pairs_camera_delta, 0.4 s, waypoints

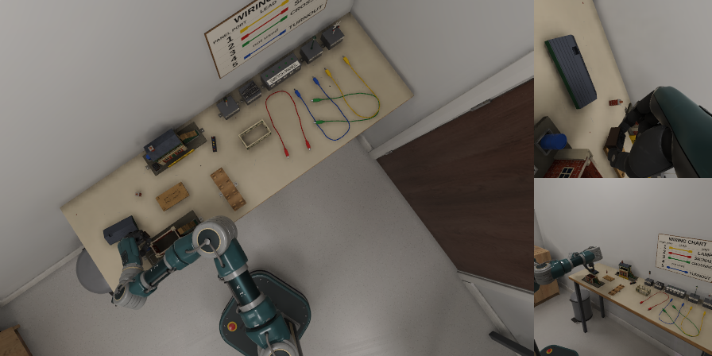R -410 197 1176, 31 -36 88, -70 -72 -5, 11, tips 15 29 124, 15 66 125, 6 44 66, -10 42 59, -22 41 53. Base. Camera 1277, 0 -10 -99

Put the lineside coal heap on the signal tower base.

position x=+7 y=+75 z=+3 rotation rx=-0.2 ry=+1.0 rz=+8.3 grip=-11 thumb thumb_x=+1 thumb_y=+11 thumb_z=-3 index index_x=+1 index_y=-10 index_z=-2 middle middle_x=+0 middle_y=+0 middle_z=-2 ring ring_x=+0 ring_y=+1 ring_z=-2 little little_x=+0 little_y=+1 little_z=-1 | base forward=+0 left=+0 turn_left=+0.0
